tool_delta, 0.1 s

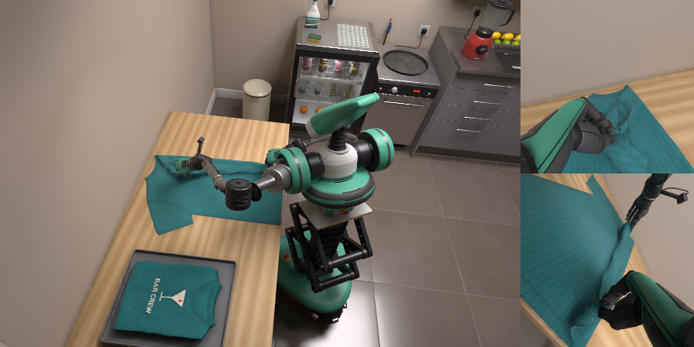R 127 1306 1199, -3 94 33, -100 -1 -7, 1, tips 15 36 125, 21 51 126, 4 52 126, -12 47 122, -28 49 110. L -294 1273 1145, 2 88 48, 100 -1 -1, 0, tips 14 -38 125, 21 -52 126, 4 -52 126, -12 -47 122, -28 -49 110. Base. Camera 1364, 4 75 66, 100 -5 0

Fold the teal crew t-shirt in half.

R508501508500499500499t505539480i498478489m501488494r500500500l500500500 L477498515501501498501t506460479i498524489m501512494r500499500l500499500 B500500500
